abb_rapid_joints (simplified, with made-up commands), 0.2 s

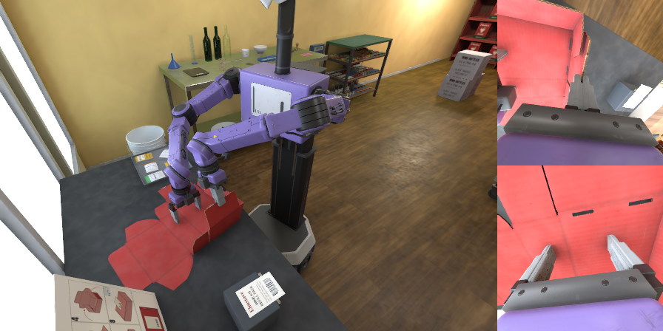R joints 69 19 95 69 -78 -97 -6, 561 -73 15, 0 0 -100, -100 6 0, 94. L joints 111 13 58 85 -45 -97 89, 518 87 149, 2 28 -96, 6 96 28, 2. Torso joints 765. Base. Camera 908 563 763, -60 -52 -61, -65 76 -2
T_ROB_R: MoveAbsJ [69.2,19.0,94.6,69.4,-77.9,-97.2,-6.2], v10, fine, tool0;
T_ROB_R: g_MoveTo 93.9;
T_ROB_L: MoveAbsJ [110.9,13.4,58.0,85.3,-44.6,-96.6,88.9], v10, fine, tool0;
T_ROB_L: g_MoveTo 1.8;
Set_torso [765.0];
Set_base [0.0,0.0,0.0];

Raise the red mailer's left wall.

T_ROB_R: MoveAbsJ [68.1,18.2,94.2,67.8,-79.1,-95.7,-7.2], v40, fine, tool0;
T_ROB_R: g_MoveTo 94.0;
T_ROB_L: MoveAbsJ [109.9,8.1,57.2,81.1,-43.2,-98.2,90.4], v150, fine, tool0;
T_ROB_L: g_MoveTo 0.1;
Set_torso [764.0];
